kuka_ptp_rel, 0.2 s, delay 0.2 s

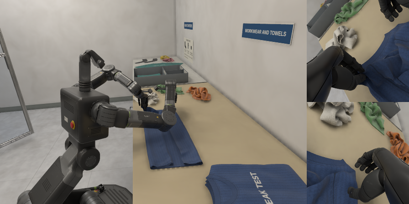R joints 78 21 -46 78 59 -79 -2, 647 -79 856, 1 1 -100, 73 68 1, 49, tips 15 14 124, 21 78 126, 4 79 125, -13 79 122, -28 80 109. L joints 116 12 -101 109 67 -102 124, 493 23 868, 7 4 -100, -86 -50 -9, 0, tips 18 -39 124, 23 -53 126, 5 -47 126, -13 -47 122, -28 -49 109. Torso joints 165. Base. Camera -354 -1066 1458, 60 71 -37, 74 -67 -6

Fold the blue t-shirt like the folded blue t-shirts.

R: PTP_REL {A1 0.40, A2 -0.48, A3 -0.30, A4 -1.16, A5 0.76, A6 -0.58, A7 -1.52}
R: GRIP(48.7)
